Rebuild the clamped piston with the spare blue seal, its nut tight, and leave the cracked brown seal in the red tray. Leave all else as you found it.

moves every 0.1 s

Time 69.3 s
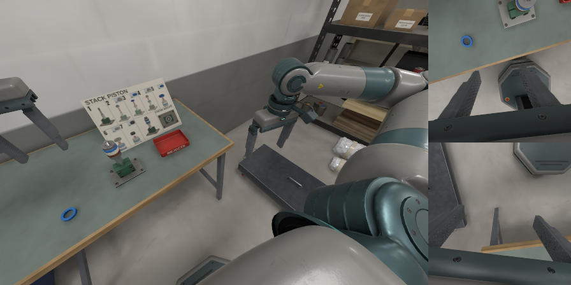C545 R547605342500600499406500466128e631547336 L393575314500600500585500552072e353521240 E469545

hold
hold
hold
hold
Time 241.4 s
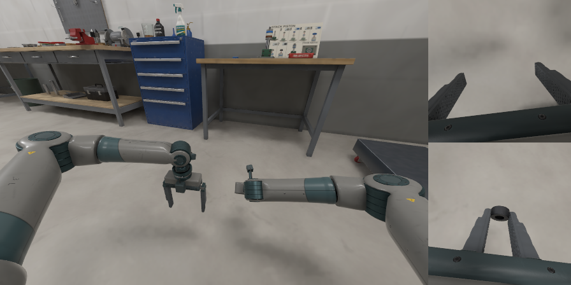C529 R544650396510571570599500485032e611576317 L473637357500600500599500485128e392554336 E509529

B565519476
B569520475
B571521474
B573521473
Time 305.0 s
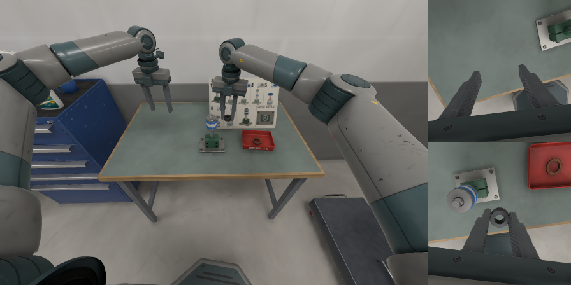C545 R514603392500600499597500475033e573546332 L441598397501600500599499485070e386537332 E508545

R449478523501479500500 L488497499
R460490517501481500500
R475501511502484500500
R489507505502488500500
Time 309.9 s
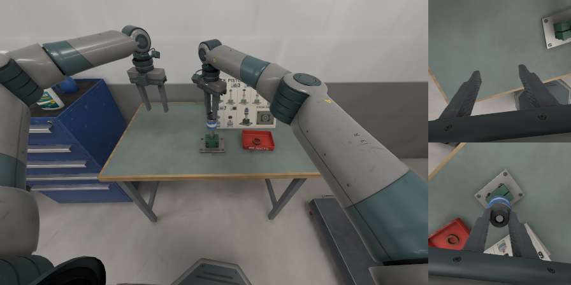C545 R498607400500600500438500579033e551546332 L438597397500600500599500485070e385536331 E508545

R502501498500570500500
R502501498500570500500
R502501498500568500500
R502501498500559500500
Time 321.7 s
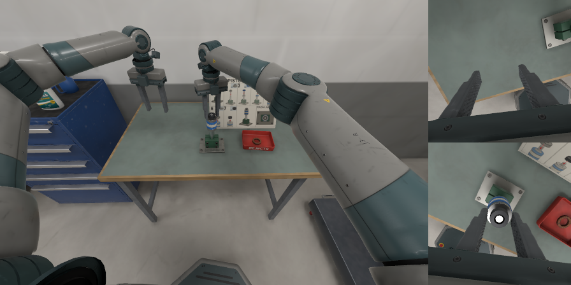C545 R498608400500600500593500536044e550546332 L438598397500600500599500485070e385536331 E508545

hold
hold
R502499498500500500477
hold
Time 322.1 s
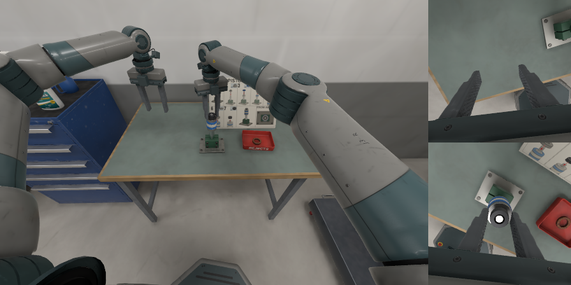C545 R498608399500600500593500537033e550546332 L438598397500600500599500485070e385536331 E508545

R502499498
hold
R502499498500502500500
R502499498500511500500
R502499498500524500500
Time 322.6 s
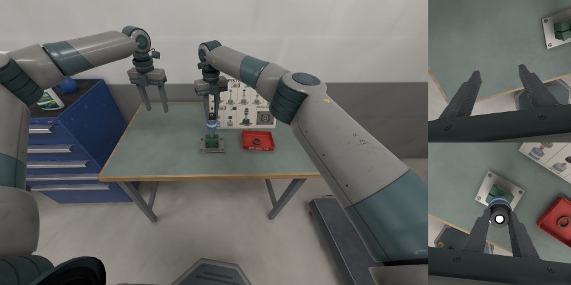C545 R499608399500600500594500534033e550546332 L438598397500600500599500485070e385536331 E508545

R502499498500541500500
R502499498500555500500
R502499498500564500500
R502499498500567500500e495505499
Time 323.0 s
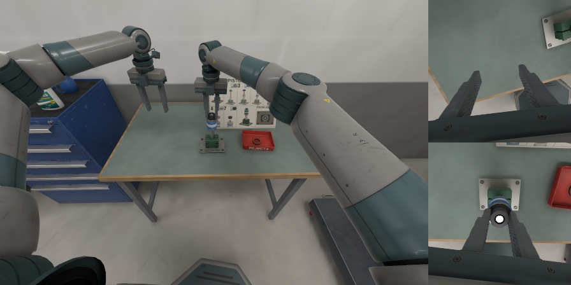C545 R499608399500600499598500480033e551546332 L438598397500600500599500485070e385536331 E508545

R502499498500568500500
R502499498500569500500
R502499498500569500500
R502499498500569500500
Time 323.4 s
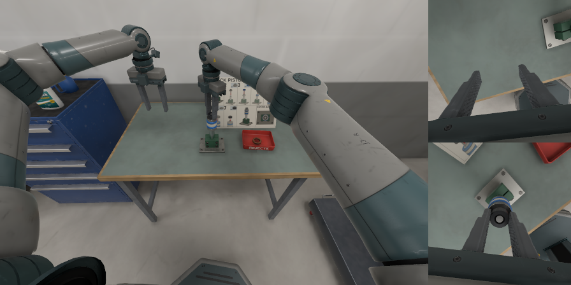C545 R498607399500600499555500416033e551546332 L438597397500600500599500485070e385536331 E508545

R502499498500568500500
R502499498500568500500
R502499498500568500500
R502499498500568500500
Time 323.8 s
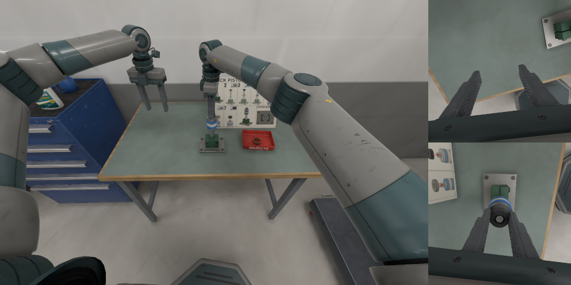C545 R498607399499600500480500402033e551546332 L438597397500600500599500485070e385536331 E508545

R502499498500569500500
R502499498500569500500
R502499498500569500500
R502499498500568500500
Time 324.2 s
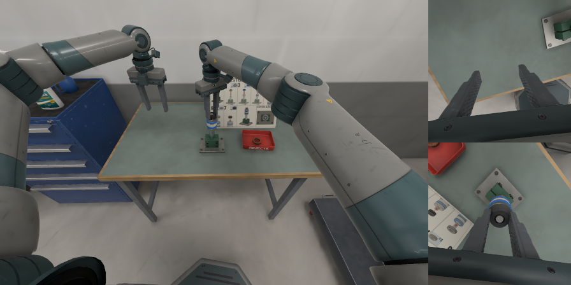C545 R499607399499600500416500446033e552546332 L438597397500600500599500485070e385536331 E508545

R502499498500568500500
R502499498500568500500
R502499498500568500500
R502499498500568500500e492505500
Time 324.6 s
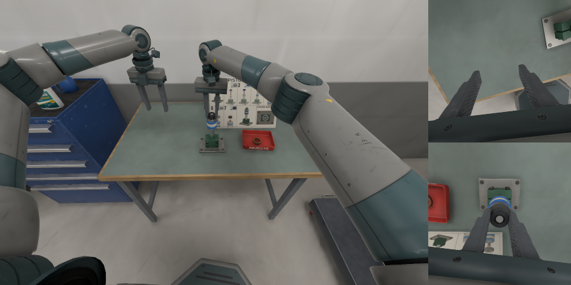C545 R499607399500600501402500521033e552546332 L438597397500600500599500485070e385536331 E508545

R502499498500569500500
R502499498500569500500
R502499498500569500500
R502499498500568500500
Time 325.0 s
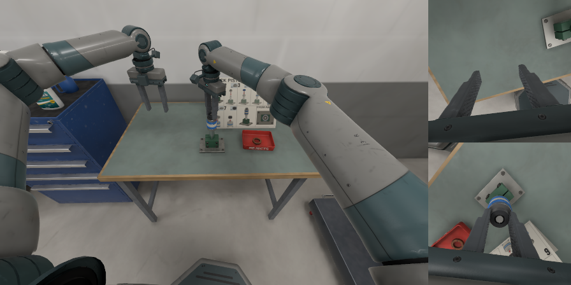C545 R499608399500600500446500584033e551548332 L438597397500600500599500485070e385536331 E508545

R502499498500568500500
R502499498500566500500
R502499498500558500500
R502499498500545500500
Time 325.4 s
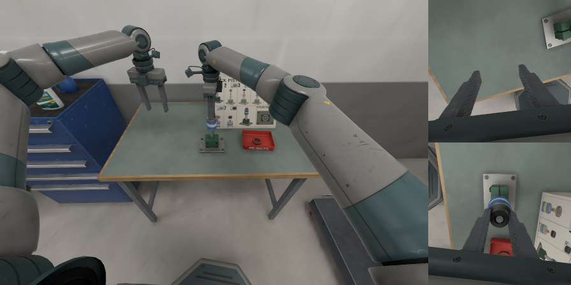C545 R499608399500600500519500598033e551548332 L438597397500600500599500485070e385536331 E508545

R502499498500528500500
hold
hold
hold
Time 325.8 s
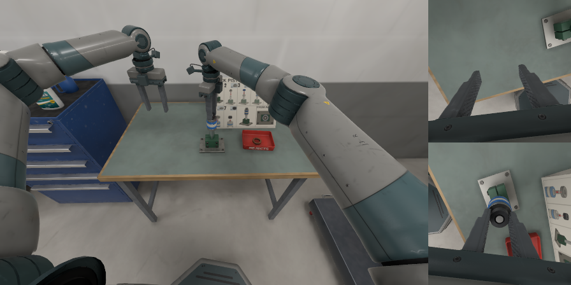C545 R499608399500600500542500591033e551548332 L438597397500600500599500485070e385536331 E508545

hold
R502499498500489500511
R502499498500476500500
R501498498500458500500
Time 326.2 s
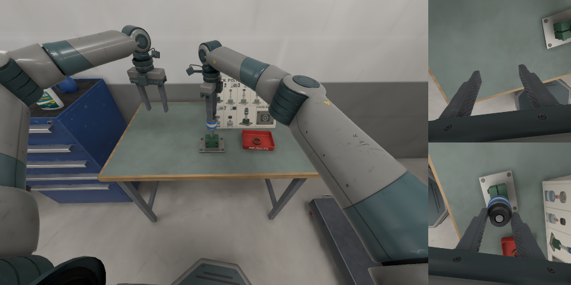C545 R499608399500600500528500596044e551548332 L438597397500600500599500485070e385536331 E508545

R500498498500445500500
R500498498500436500500
R501499498500433500500
R501499498500432500500
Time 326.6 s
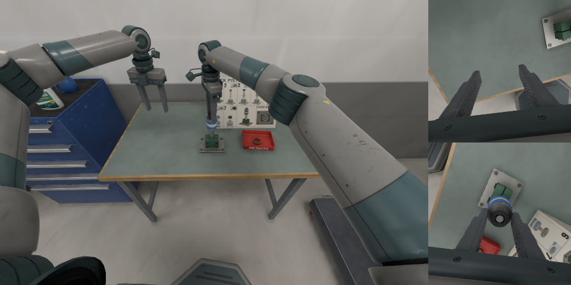C545 R499608399501600500458500591044e550547332 L438597397500600500599500485070e385536331 E508545

R501499498500431500500
R501499498500431501500
R501499498500431501500
R501499498500432501500
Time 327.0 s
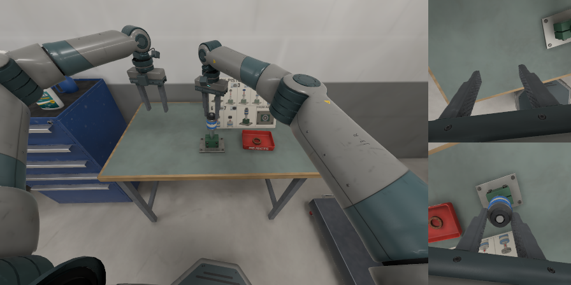C545 R499608399500600500406500534044e551547332 L438597397500600500599500485070e385536331 E508545

R501499498500432500500
R501499498500432500500
R501499498500432500500
R501499498500432500500
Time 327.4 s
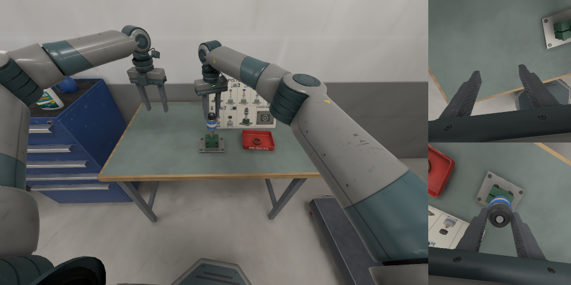C545 R498608399500600500410500457044e551547332 L438597397500600500599500485070e385536331 E508545

R501498498500432501500
R501498498500432501500
R502499498500432501500
R501499498500431500500
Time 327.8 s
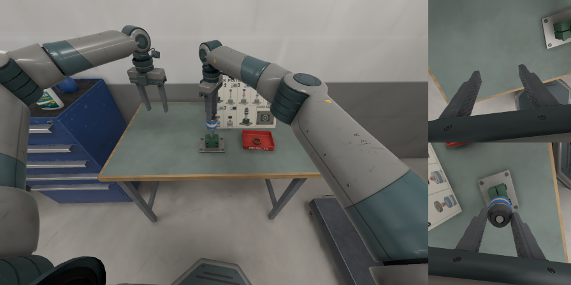C545 R499608399499600500466500406044e551547332 L438597397500600500599500485070e385536331 E508545

R501499498500431500500
R501499498500431500500
R501499498500432500500
R501499498500432500500
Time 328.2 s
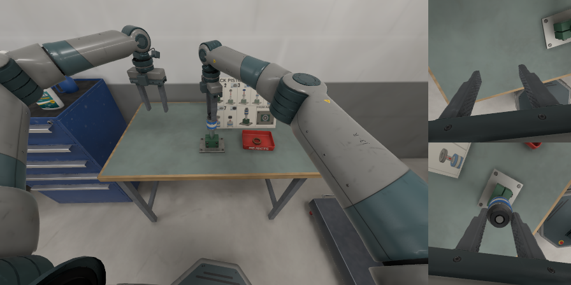C545 R499608400500600500544500410044e551546332 L438597397500600500599500485070e385536331 E508545

R501499498500432500500
R501499497500432500500
R501499497500432500500
R502499498500432500500
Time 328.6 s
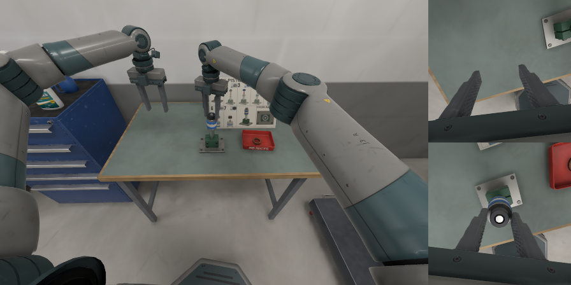C545 R498608399500600500595500467044e551546332 L438597397500600500599500485070e385536331 E508545

R502499498500433500500
R501499498500442500500
R501499498500455500500
R501499498500473500500
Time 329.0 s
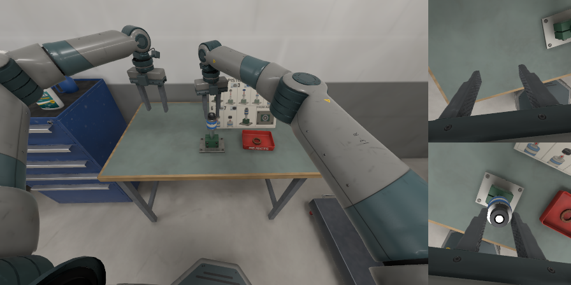C545 R499608399500600500595500530044e551546332 L438597397500600500599500485070e385536331 E508545

R501499498500487500500
hold
hold
hold
R501499498500500500477
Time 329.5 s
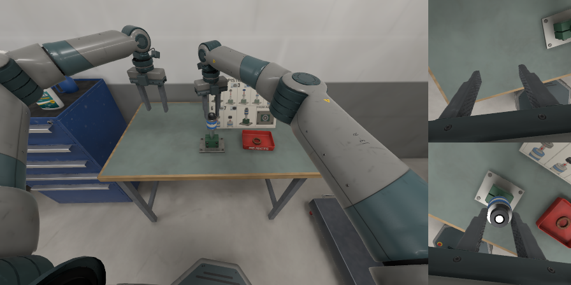C545 R499608399501600500593500537044e550546332 L438597397500600500599500485070e385536331 E508545

hold
hold
hold
R502499498500502500500
R502499498500511500500
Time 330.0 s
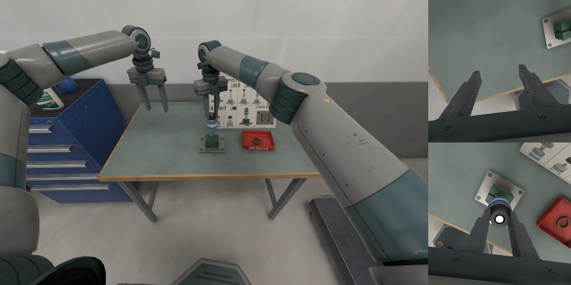C545 R498608399501600500593500537032e550546332 L438597397500600500599500485070e385536331 E508545

R502499498500523500500
R502499498500541500500
R502499498500555500500
R502499498500564500500
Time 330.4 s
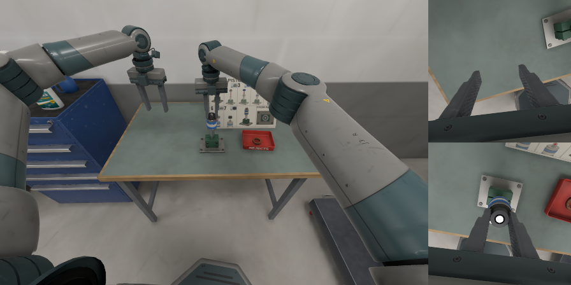C545 R499608399500600499600500499032e550546332 L438597397500600500599500485070e385536331 E508545

R501499498500567500500
R502499498501568500500
R502499498501568500500e498506500
R502499498501568500500
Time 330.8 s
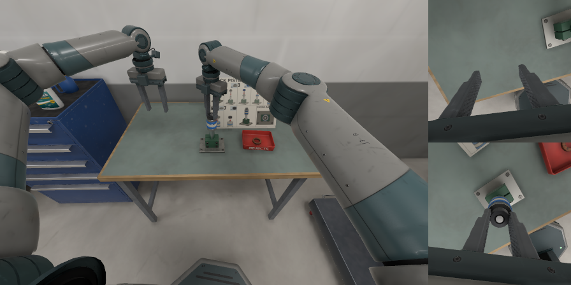C545 R498608399500600499571500429032e551546332 L438597397500600500599500485070e385536331 E508545

R502499498500569500500
R502499498500569500500
R502499498501569500500
R502499498501568500500
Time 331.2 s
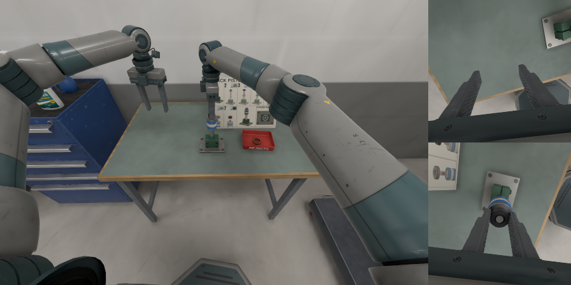C545 R498608399500600500499500400032e551547332 L438597397500600500599500485070e385536331 E508545

R502499498501568500500
R502499498500568500500
R502499498500568500500
R502499498500568500500
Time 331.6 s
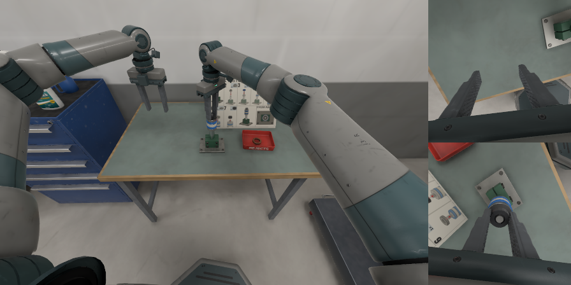C545 R498608399499600500429500430032e551547332 L438597397500600500599500485070e385536331 E508545

R502499498500568500500
R502499498500569500500
R502499498500569500500
R502499498500569500500
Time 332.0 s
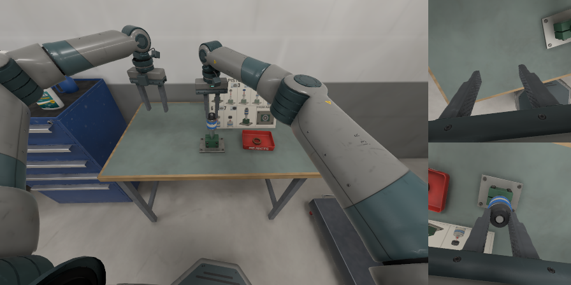C545 R499608400500600500400500501032e552547332 L438597397500600500599500485070e385536331 E508545

R502499498500568500500
R502499498500568500500
R502499498500568500500
R502499498500568500500
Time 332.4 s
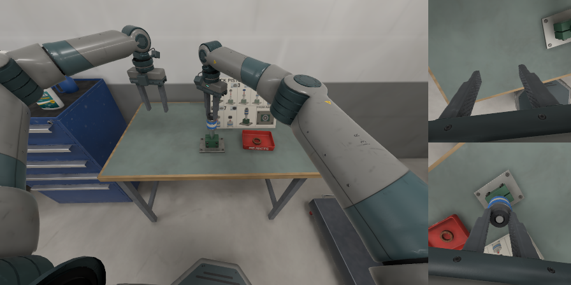C545 R499608400500600500430500572032e551547332 L438597397500600500599500485070e385536331 E508545

R502499498500569500500
R502499498500569500500
R502499498500567499500
R502499498500557499500
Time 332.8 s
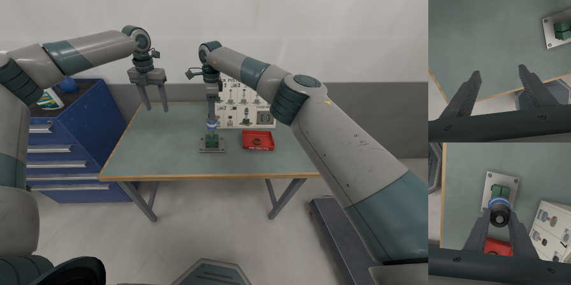C545 R499608400500600500502500600032e551547332 L438597397500600500599500485070e385536331 E508545

R502499498500545500500
R502499498500528500500
hold
hold
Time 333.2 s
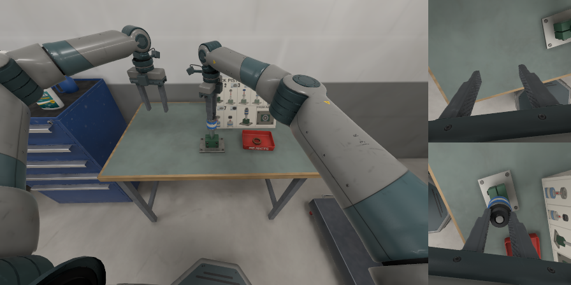C545 R499608399500600500541500591032e551547332 L438597397500600500599500485070e385536331 E508545

hold
hold
R502499498500489500512
R502499498500476500500
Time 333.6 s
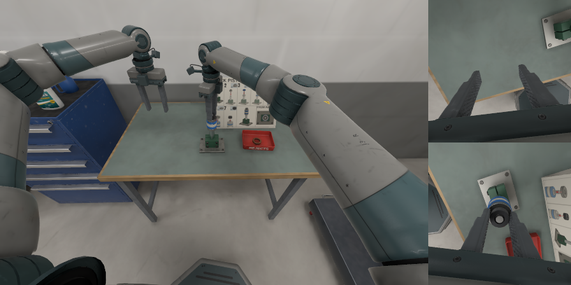C545 R499608400500600500540500592044e551547332 L438597397500600500599500485070e385536331 E508545

R501498498500458500500
R500498498500445500500
R500498498500436500500
R500499498500433500500
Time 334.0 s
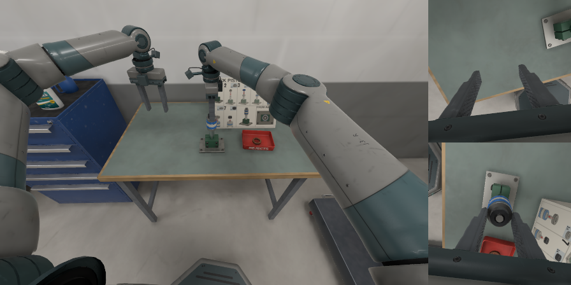C545 R499608400501600500486500599044e551547332 L438597397500600500599500485070e385536331 E508545

R501499498500432500500
R501499498500432500500
R501499498500432500500
R501499498500432500500
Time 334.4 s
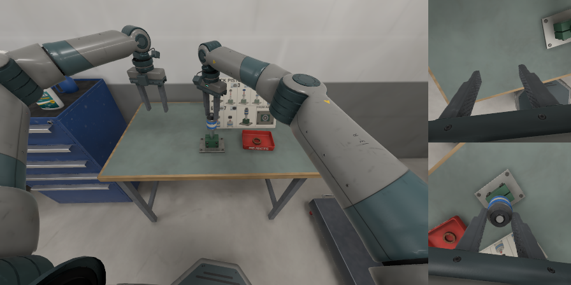C545 R499608399501600500420500560044e551547332 L438597397500600500599500485070e385536331 E508545

R501499498500431500500
R501499498500431501500
R501499498500432501500
R501499498500432501500
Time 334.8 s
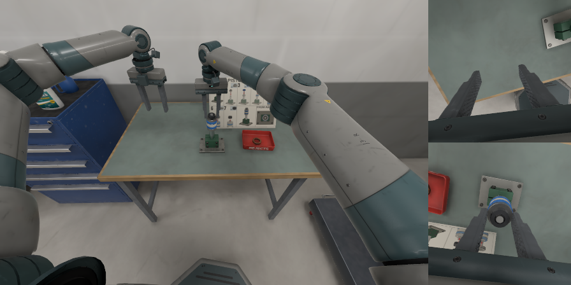C545 R499608399500600500401500485044e551547332 L438597397500600500599500485070e385536331 E508545

R501499498500432500500
R501499498500432500500
R501498498500432500500
R501499498500432500500
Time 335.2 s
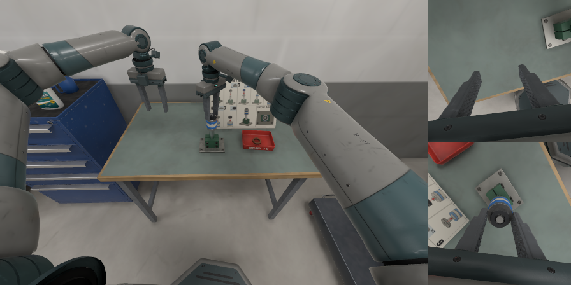C545 R499608399500600500440500420044e551547332 L438597397500600500599500485070e385536331 E508545

R501499498500432500500
R501499498500432501500
R501499498500432501500
R501499498500432500500
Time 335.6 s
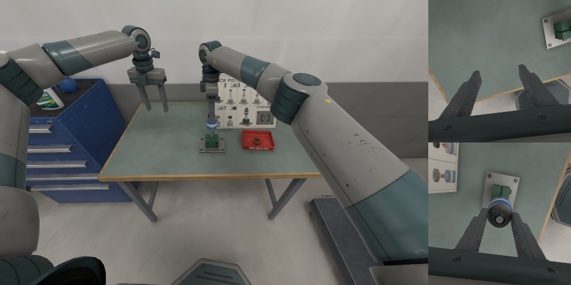C545 R499608400500600500515500401044e551546332 L438597397500600500599500485070e385536331 E508545

R501499498500432500500
R501499498500432500500
R501498498500432500500
R501499497500432500500
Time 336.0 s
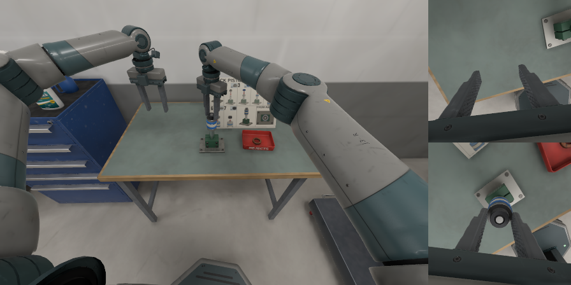C545 R499608400500600500580500441044e551546332 L438597397500600500599500485070e385536331 E508545

R501499497500432500500
R502499498500433500500
R502499498500442500500
R501499498500455500500
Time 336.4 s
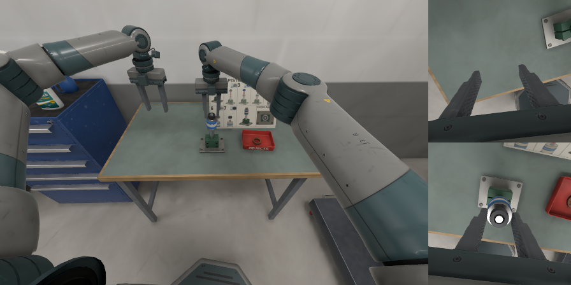C545 R499608399500600499599500513044e551546332 L438597397500600500599500485070e385536331 E508545

R501499498500473500500
R501499498500487500500
hold
hold
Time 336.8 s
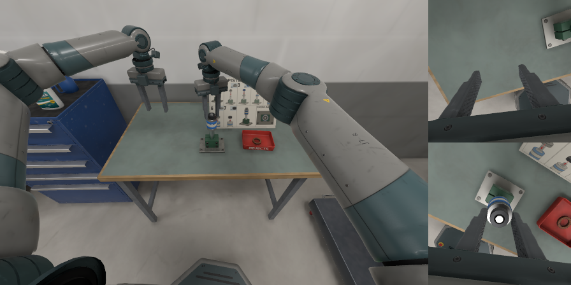C545 R499608399500600499593500536044e550546332 L438597397500600500599500485070e385536331 E508545

hold
R501499498500500500476
hold
hold
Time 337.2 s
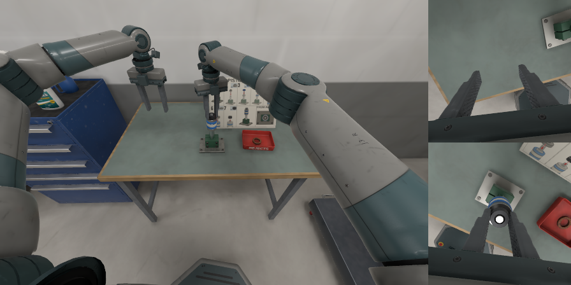C545 R498608399500600499593500536033e550546332 L438597397500600500599500485070e385536331 E508545

hold
R502499498501502500500
R502499498501511500500
R502499498500523500500
R502499498500541500500
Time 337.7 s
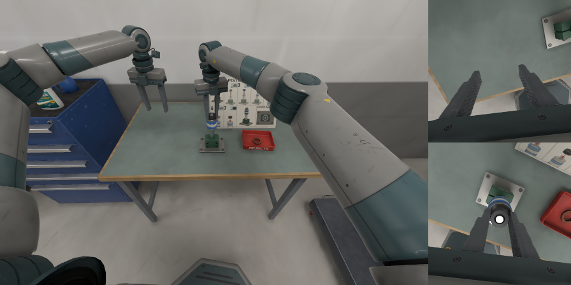C545 R499608399500600499598500521033e551546332 L438597397500600500599500485070e385536331 E508545

R502499498500554500500
R502499498500564500500
R502499498500567500500e493505501
R502499498500568500500
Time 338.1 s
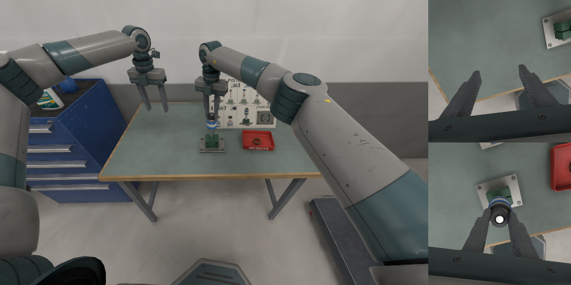C545 R498608399500600500588500452033e551546332 L438597397500600500599500485070e385536331 E508545

R502499498500568500500
R502499498500568500500
R502499498500568500500
R502499498500568500500
